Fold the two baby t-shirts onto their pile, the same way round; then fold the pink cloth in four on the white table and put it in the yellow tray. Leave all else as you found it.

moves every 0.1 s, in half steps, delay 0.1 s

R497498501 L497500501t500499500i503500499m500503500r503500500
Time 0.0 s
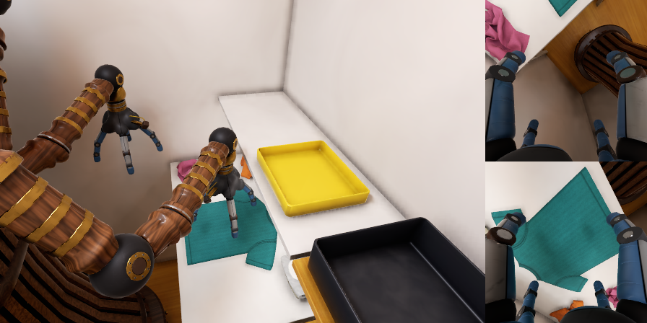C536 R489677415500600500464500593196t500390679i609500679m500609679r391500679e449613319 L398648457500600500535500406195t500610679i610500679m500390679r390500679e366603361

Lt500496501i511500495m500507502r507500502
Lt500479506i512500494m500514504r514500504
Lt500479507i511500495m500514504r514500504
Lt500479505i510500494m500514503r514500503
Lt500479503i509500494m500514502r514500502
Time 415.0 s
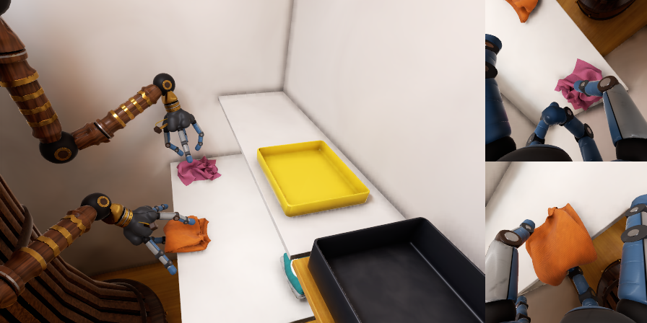C536 R442701403565573520430568478071t500415685i642500661m500506676r354500658e372624291 L447664488526596487406522472050t500535679i639500661m500465679r526500613e352629435

Rt500519502
Rt500517501
Rt500517500
Rt500516500
Rt500515500
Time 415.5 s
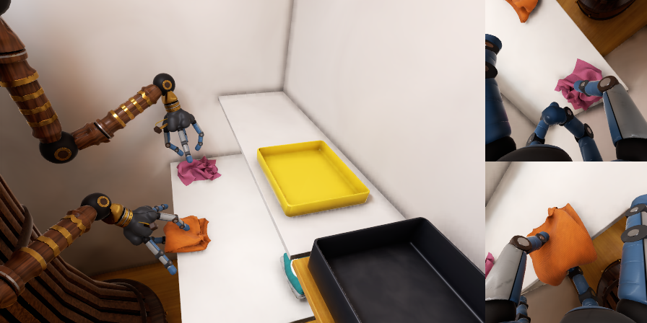C536 R442701403565573520430568478041t500446687i642500661m500506676r354500658e372624291 L447664488526596487406522472050t500535679i639500661m500465679r526500613e352629435

Rt500515499
Rt500516498
Rt500517497
Rt500516496
Rt500516496
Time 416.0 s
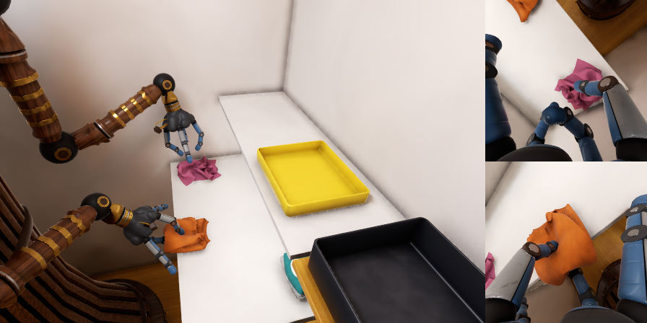C536 R442701403565573520430568478016t500471685i642500661m500506676r354500658e372624291 L447664488526596487406522472050t500535679i639500661m500465679r526500613e352629435

Rt500516495
Rt500515495
Rt500516494
Rt500514494
hold
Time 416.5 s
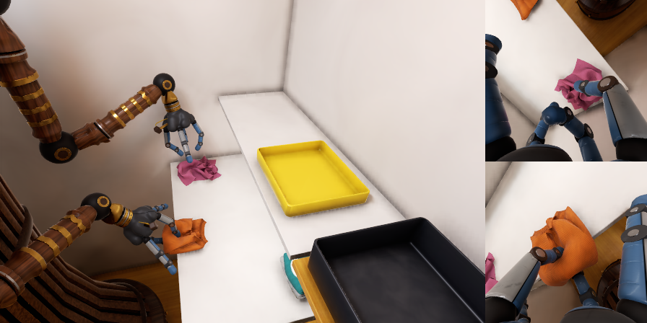C536 R442701403565573520430568478008t500484682i642500661m500511678r354500658e372624291 L447664488526596487406522472050t500535679i639500661m500465679r526500613e352629435

hold
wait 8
R501492498499500502500
R503482499
R506472501498500504500
R510466502498502505500
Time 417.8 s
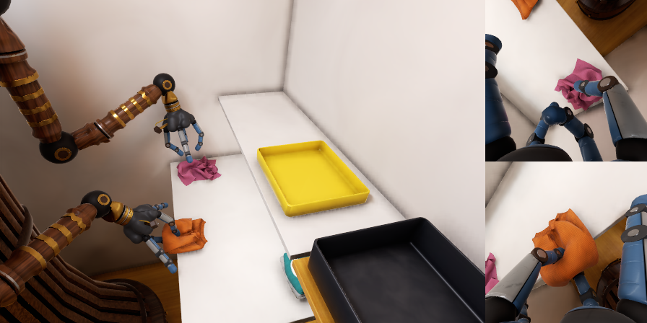C536 R443699403564574520429567477007t500485681i642500661m500511679r354500658e372624291 L447664488526596487406522472050t500535679i639500661m500465679r526500613e352629435

R515456505496502509500
R520448505495500511500
R522446505495500511500
R524448506494502513500
R528450506495502515500
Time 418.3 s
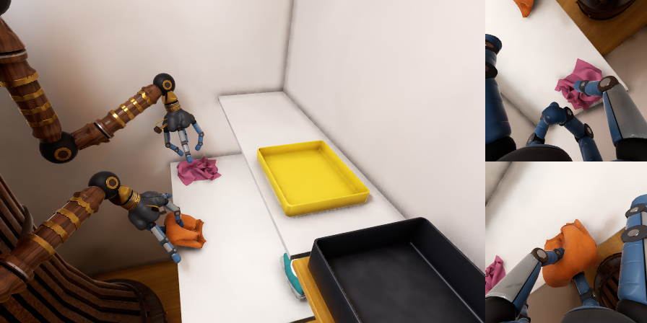C536 R448685405556581516422558475007t500485681i642500661m500512679r354500658e374626295 L447664488526596487406522472050t500535679i639500661m500465679r526500613e352629435

R529450504495500515500
R529450504495500515500
R531452505493500515500
R533452504496502514500
R534454502498506514500
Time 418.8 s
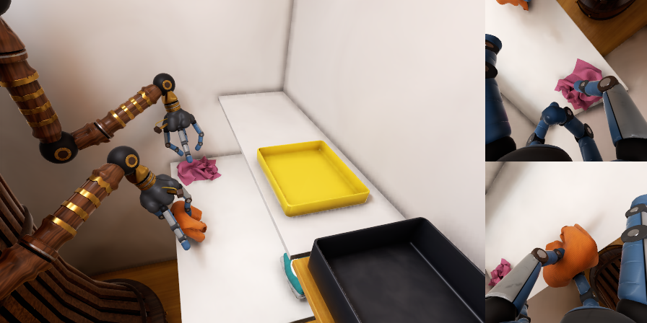C536 R456674406545589513416546473007t500486681i642500661m500512679r354500658e379628303 L447664488526596487406522472050t500535679i639500661m500465679r526500613e352629435

R535454500500510515500
R536458499501514513500
R536468494505518513500
R533476491507524514500
R524484491509528513500
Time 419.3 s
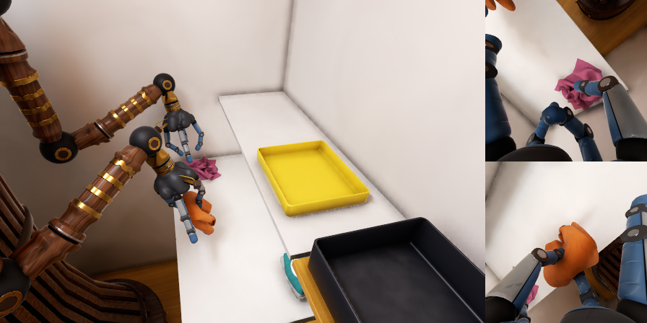C536 R465664406534594510407535485007t500486681i642500661m501513679r354500658e386629315 L447664488526596487406522472050t500535679i639500661m500465679r526500613e352629435

R518490490511530509500
R513492491510532507500
R511492490511532505500
R510496492512530503500
R508496493511530500500
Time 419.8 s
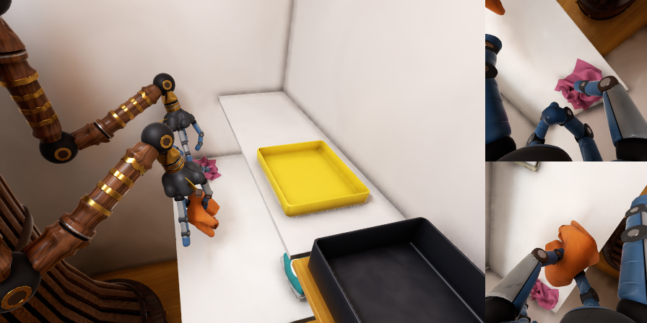C536 R470661404529595511406527519007t500486680i642500661m502513679r354500658e389629318 L447664488526596487406522472050t500535679i639500661m500465679r526500613e352629435

R506496492511532500500
R506496492511532500500
R508498493511532500500
R508498493509532500500
R506498492508532501500
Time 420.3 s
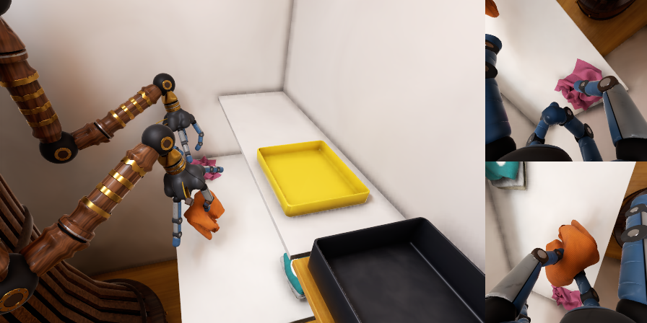C536 R472661402532594511415524547007t500486680i642500661m502513679r354500658e389629318 L447664488526596487406522472050t500535679i639500661m500465679r526500613e352629435

R506498492508532501500
R509498491508532501500
R510498492507530503500
R510498492507530503500
R509498491509532504500
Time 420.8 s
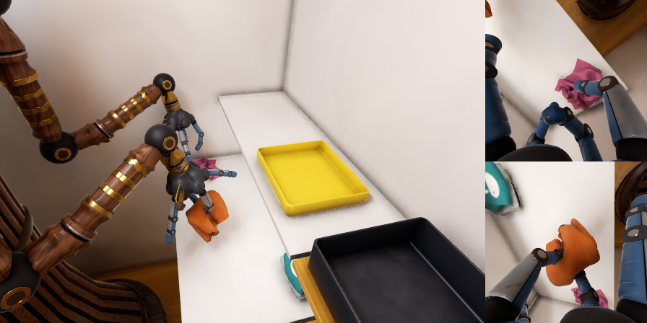C536 R475661400532594508434517574007t500486680i642500661m502513679r354500658e390629319 L447664488526596487406522472050t500535679i639500661m500465679r526500613e352629435

R506498492509532504500
R506498492509532504500
R509498491511532505500
R509498491512530503500
R509498491510530502500
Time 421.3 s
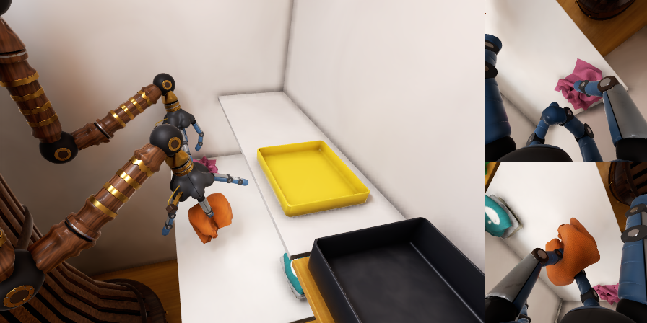C536 R477660398531595507457507590007t500486680i642500661m503513679r354500658e391629320 L447664488526596487406522472050t500535679i639500661m500465679r526500613e352629435

R506498492512530503500
R506498492513532501500
R506500492513532501500
R508500493513530501500
R508498493511530500500
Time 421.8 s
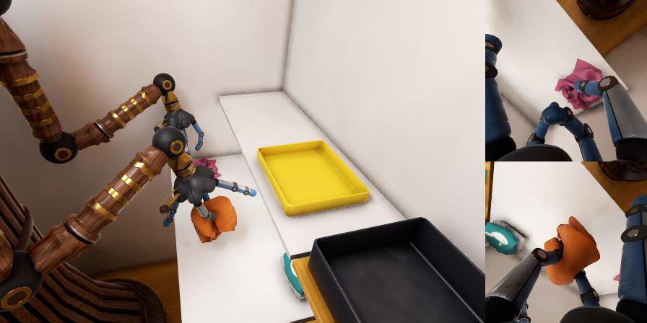C536 R479661397531595509485496599007t500487680i642500661m503513679r354500658e390629319 L447664488526596487406522472050t500535679i639500661m500465679r526500613e352629435

R506498492512530499500
R506498492512530499500
R506500492512532499500
R507500494512532499500
R507500494512530499500
